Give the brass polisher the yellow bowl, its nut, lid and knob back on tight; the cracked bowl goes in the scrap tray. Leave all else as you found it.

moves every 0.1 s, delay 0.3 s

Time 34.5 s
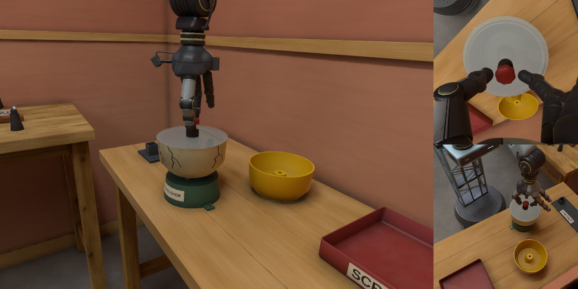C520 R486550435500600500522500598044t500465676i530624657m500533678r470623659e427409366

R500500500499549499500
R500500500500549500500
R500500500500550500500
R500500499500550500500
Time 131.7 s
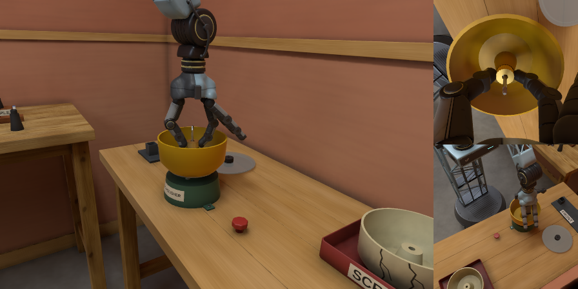C520 R487565435500600501599500517027t500473677i530625657m500523679r470626655e424415380

R500501500500550499500
R499501500499550499500
R500501500499550500500
R500501501500550500500
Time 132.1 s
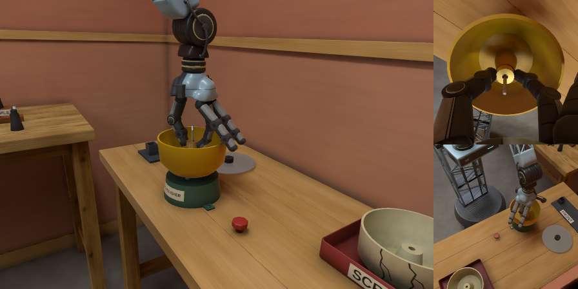C520 R487565435500600501586501448025t500474677i530625657m500522680r470626655e418416386

R500501500500550500500
R500501500499550500500
R500501501499550500500
R500501501499550499500
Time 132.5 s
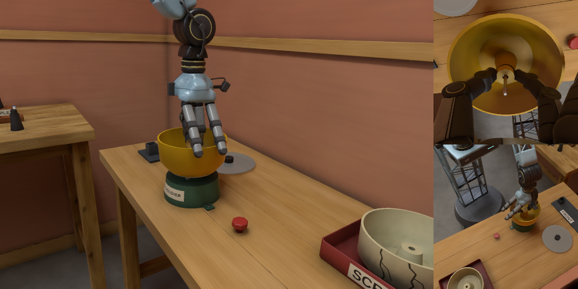C520 R487565435500600501531501405025t500474677i530625657m500523680r470626655e412418393

R500501500500550499500
R500501500500549500500t500501498m500492497
R501501500500545500500t500502497m500488495
R501501500499537500500t500503495m500486494e486512519
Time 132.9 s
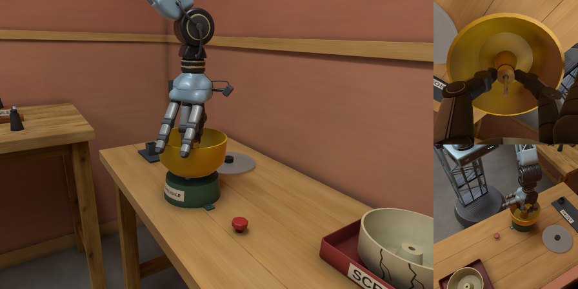C520 R487565435500600500462500407025t500475677i530625657m500523680r470626655e405421400

R501501501499522500500t500505495m500482493
R501500501t500507496m500481493
Rt500509498
hold
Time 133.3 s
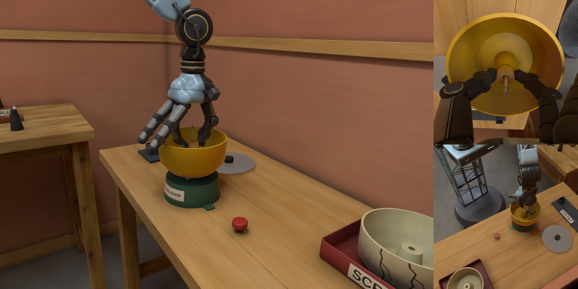C520 R486566435500600500415500448026t500473675i530625657m500523679r470626655e399425408

hold
Rt500501501i500501499m500498500
R501499501501497500500t500500499i500501500m500499500
R501500501501493500500t500499499m500500499
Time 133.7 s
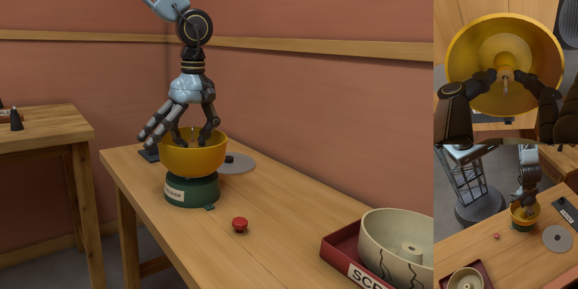C520 R486566435500600499411500454025t500474675i530625657m500522678r470626655e398426409

R500500500500488500500t500499499m500499499
R500500500500479500500t500498499i500501499m500499499
R500500500500469500500t500498500m500500499
R501500499500459500500t500494500m500504499
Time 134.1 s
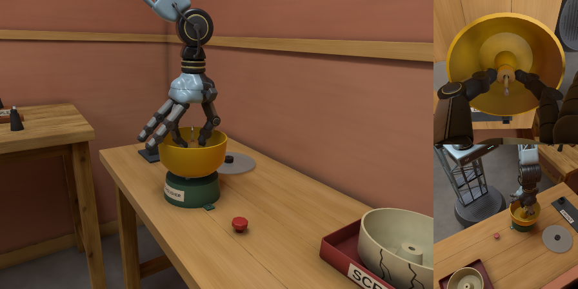C520 R487566435500600500414500449029t500473674i530624658m500525679r470626655e399426408

R501500500501454500500t500493501m500509499r500499501
R500500500501451500500
R500499500501451500500t500496501m500504500
R499499499500450500500t500499501r500499501
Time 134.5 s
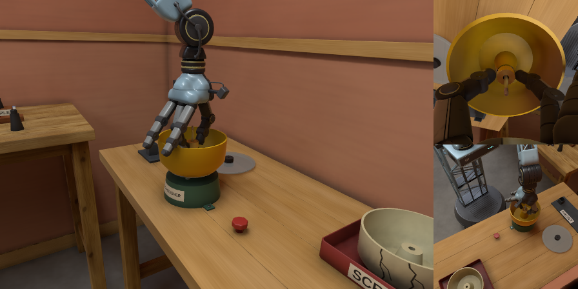C520 R487566435500600500446500416034t500469674i530623659m500527678r470626655e402423404

R500500500500450500500
R500500500500451500500
R500500500500451501500
R500499500501451501500
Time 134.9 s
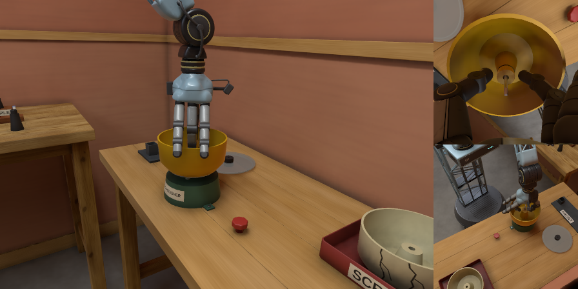C520 R487566435501600500513500401045t500465675i530623659m500533678r470625656e408419397

R500500500501451501500
R500500499501451500500
R499500500500450500500
R500499500500450500500
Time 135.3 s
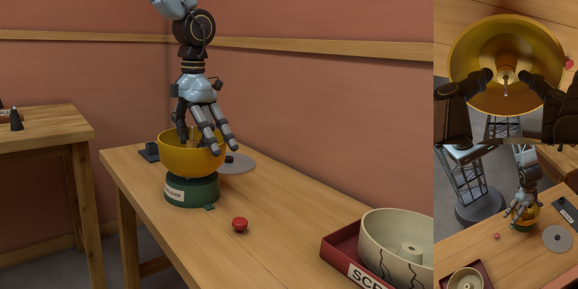C520 R487566435500600500574500432044t500465675i530623659m500533678r470625657e415417390

R500500500500451501500
R500500499500451501500
R500500499500451501500
R500500500501451500500
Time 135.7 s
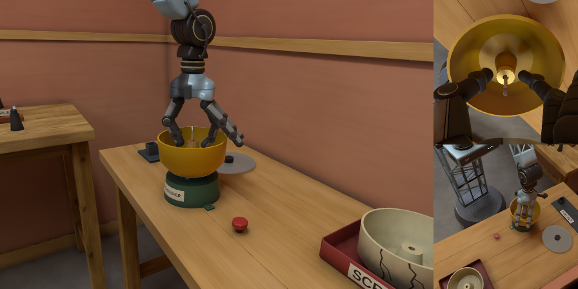C520 R487566435500600500600500496044t500465675i530623659m500533678r470625657e421416384

R500500500501451500500
R500500500500451501500
R500500500500451501500
R501500500500451501500
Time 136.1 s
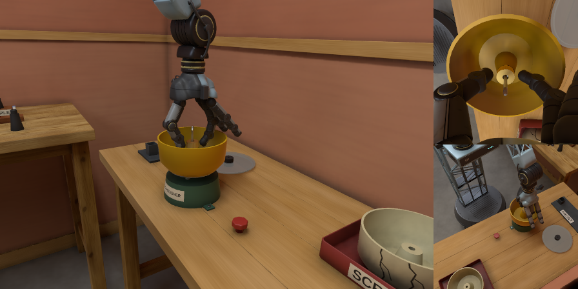C520 R487566435500600500579500561044t500465675i530623659m500533678r470625657e427415378

R501500499500451500500
R500500500500450500500
R499500500500450501500
R500500500500451501500
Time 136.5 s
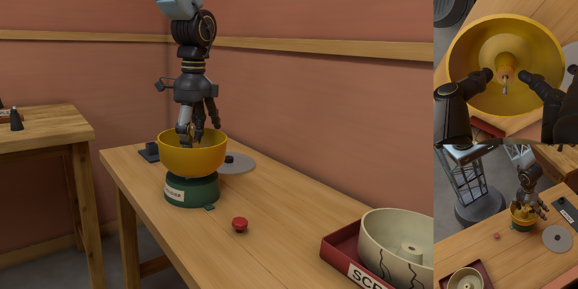C520 R487566435500600500521500598044t500465675i530623659m500533678r470625657e433416371

R501500500501451501500
R500500500501451501500
R500500499500451500500
R500500500500451500500
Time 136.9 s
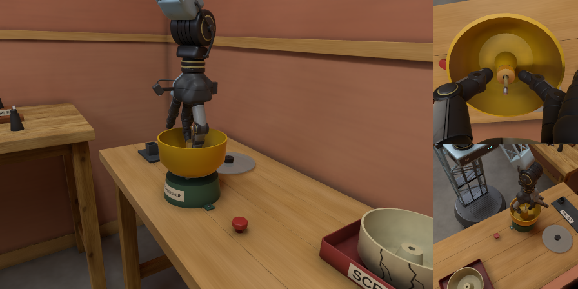C520 R487566435500600499453501588044t500465675i530623659m500533678r470625657e439417365

R500500501500451500500
R500500500500451501500
R500500499500450501500
R500500500500450501500
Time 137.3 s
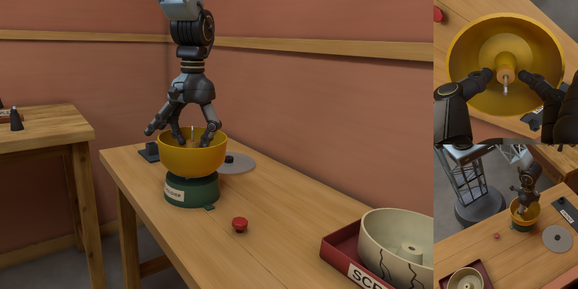C520 R487566435500600499407500538044t500465675i530623659m500533678r470625657e445419359

R500501500501451500500
R500500500501451500500
R500500500500452500500
R500500500500456501500
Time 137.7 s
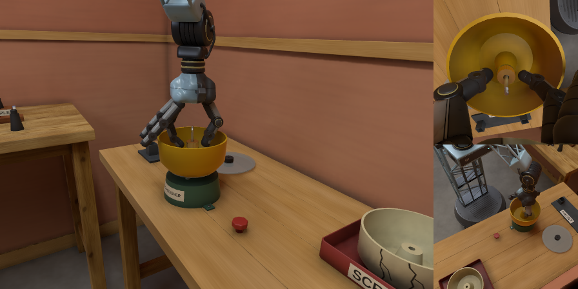C520 R487566435500600499405500469044t500465675i530623659m500533678r470625657e452423352

R499501500500464501500
R500500500500478500500
R500500500
hold
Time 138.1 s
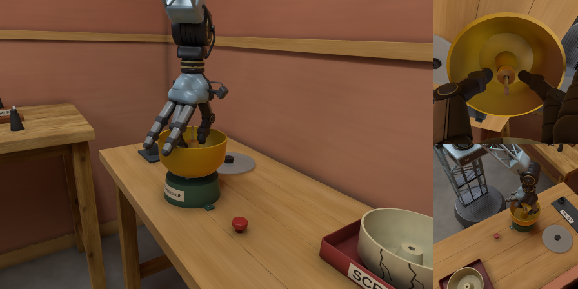C520 R487566435500600500443500418044t500465675i530623659m500533678r470625657e459428346

hold
R500500500500502500500t500501500m500499500
R500500500500503500500t500504500m500495500
R500500500500504500500t500508500m500492500
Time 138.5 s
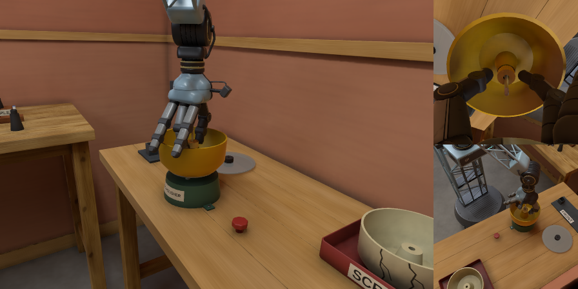C520 R487566435501600500454500411044t500465675i530623659m500533678r470625657e461429344

R500500500500504500500t500511500m500490500
R500500500500503500500t500503500m500496499r500499501
R500500500500503500500t500510497i500499501m500483494r500495504
Rt500518493i500496504m500469487r500493506
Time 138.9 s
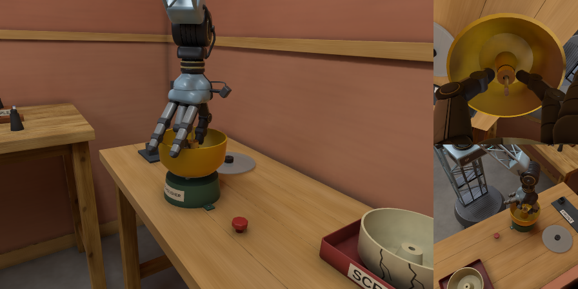C520 R487566435500600500451500413034t500470675i530623659m500527678r470625657e461429345

Rt500525489i500492506m500460480r500493506
Ri500491507m500462481r500492506
Rt500525489i500492506m500460480r500492506
Ri500492505r500492506
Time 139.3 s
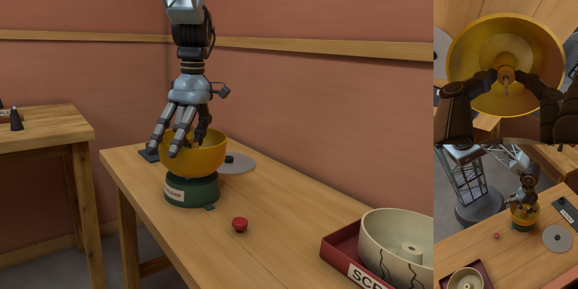C520 R487566435500600500448500415025t500475675i530620661m500523677r470620661e460429345

Ri500511491r500512490
Ri500513490r500513490
Ri500514489
Ri500507494r500505495
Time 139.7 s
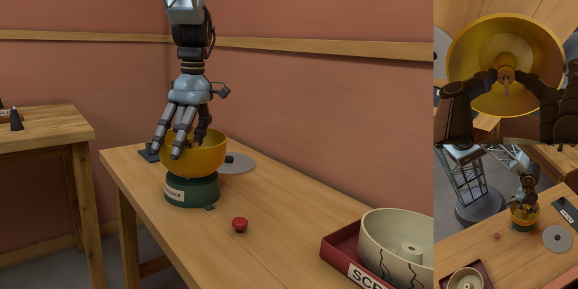C520 R487566435500600500448500415024t500476674i530610669m500523677r470612668e460429345

hold
Rr500502498
hold
hold
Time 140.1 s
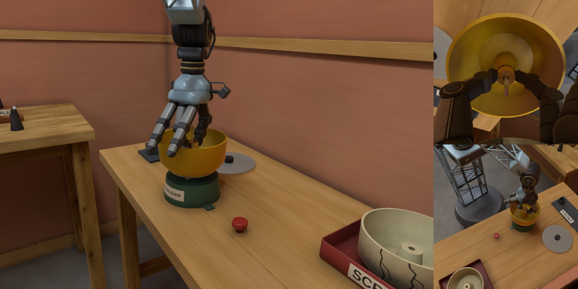C520 R487566435500600500448500415024t500476674i530625657m500523677r470625657e460429345

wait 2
R500499500500514500500
R500499500500529500500
R500499500500542499500
R500499500500548499500
R500499500500551499500
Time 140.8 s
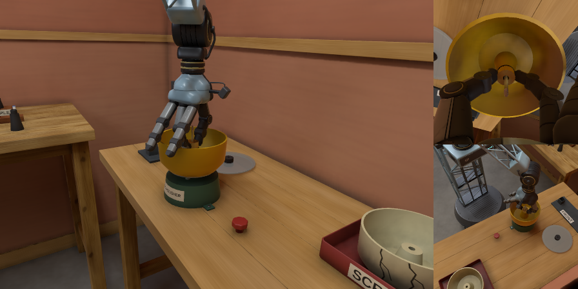C520 R487566435500600500443500418024t500476674i530626656m500523677r470626655e460428346

R500499501500552500500
R500499500500552499500
R500499500500551499500
R500499500500551499500
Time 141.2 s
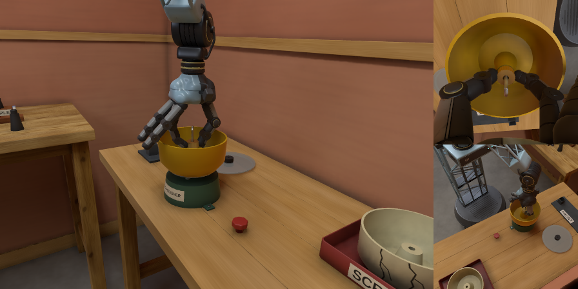C520 R487566435500600499405500468024t500476674i530626656m500523677r470626655e453423352

R501499500500552500500
R501499500500552499500
R500499500500551499500
R500499500499551499500
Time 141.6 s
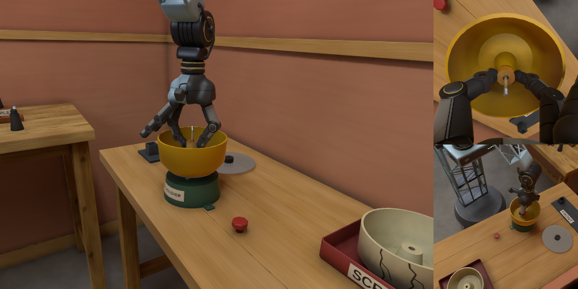C520 R486566435500600500408500540024t500475674i530626656m500523677r470626655e446420359

R501499500499552500500
R501499500499552499500
R501499500500551499500
R501499500500551499500
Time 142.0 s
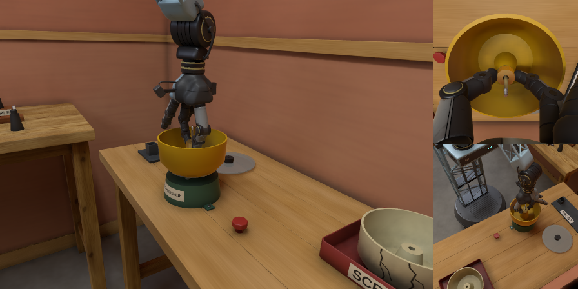C520 R486566435500600500458500591024t500475674i530626656m500523677r470626655e439417365

R501499500500552500500
R501499500499552500500
R501499500499551500500
R501499500499551499500
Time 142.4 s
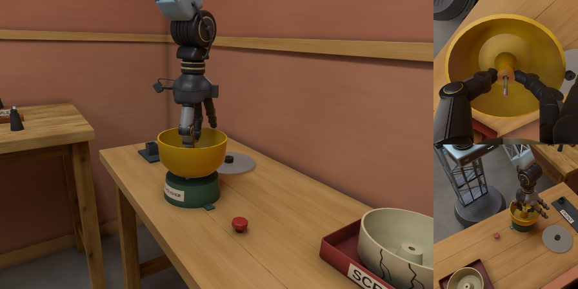C520 R486566435500600500529500596024t500475674i530626656m500523677r470626655e433416372

R500499500499551499500
R500499499499552500500
R500499499500552500500
R500499499500552500500
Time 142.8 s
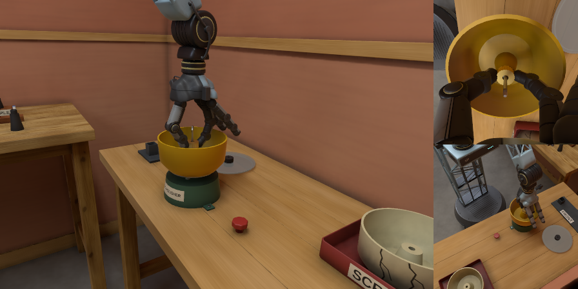C520 R487566435500600501585500552024t500475675i530626656m500522677r470626655e426415378

R500499500499551500500
R500499500499551500500
R500499500499551500500
R500499500500552500500
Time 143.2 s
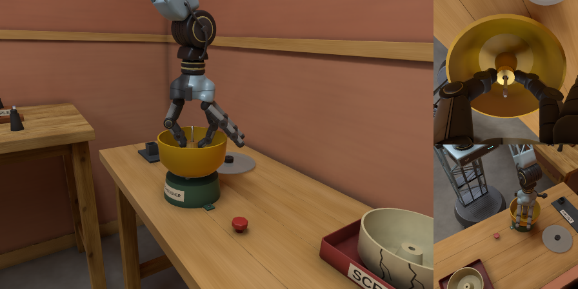C520 R487566435500600501598500481024t500475675i530626656m500522677r470626655e420416385

R500499500500552500500
R500499500500551499500
R500499500499549500500
R500499500499540500500
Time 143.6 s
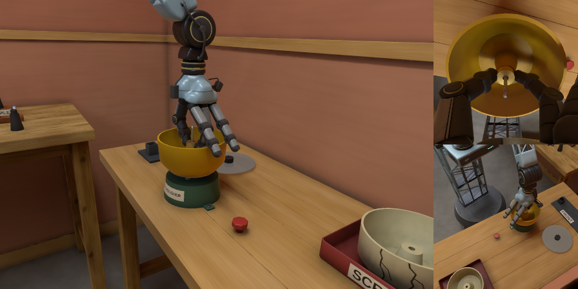C520 R487566435500600500561500421024t500475675i530626656m500522677r470626655e414418392

R500499500500529500500
R500499500500522500500
R500499500500521500500
R500499500500521500500
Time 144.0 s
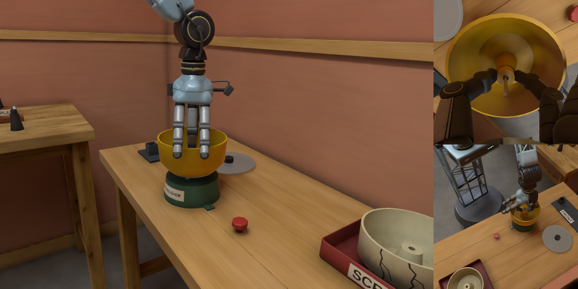C520 R487566435500600500499500400024t500475675i530626656m500522677r470626655e407420399

R500499500500521500500
R500499500500521500500
R500499500500521500500
R500499500500521500500
